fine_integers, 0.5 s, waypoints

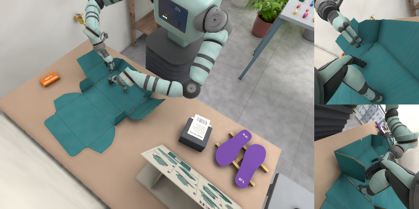R 434 -141 861, 9 -7 -99, 1 100 -7, 26, tips 13 20 104, 18 59 105, 3 59 105. L 466 -30 813, 1 -3 -100, -18 98 -3, 81, tips 13 10 103, 18 -89 104, 4 -90 105. Base. Camera 785 511 1645, -41 -32 -86, -69 72 6
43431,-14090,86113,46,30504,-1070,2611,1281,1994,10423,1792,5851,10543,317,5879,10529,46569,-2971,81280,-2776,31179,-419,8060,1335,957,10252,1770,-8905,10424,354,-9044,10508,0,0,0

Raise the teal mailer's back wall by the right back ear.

51915,-14240,86113,43,30514,-1062,2593,1285,2058,10433,1782,5822,10546,304,5892,10535,46430,-2827,79880,-2539,31370,88,7139,1395,580,10306,1748,-8865,10375,570,-8107,10802,-5,11,2
